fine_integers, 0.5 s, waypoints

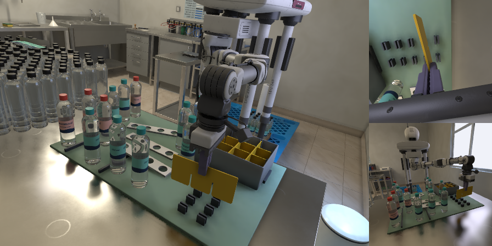R 773 414 155, 1 1 -100, 96 29 1, 2. Base. Camera 1187 700 513, -67 -60 -43, -70 71 11
77328,41406,15462,-18659,-25268,-152,204,0,0,0

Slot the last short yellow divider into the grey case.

65783,37977,20075,-10740,-29523,4,4,0,1,-1
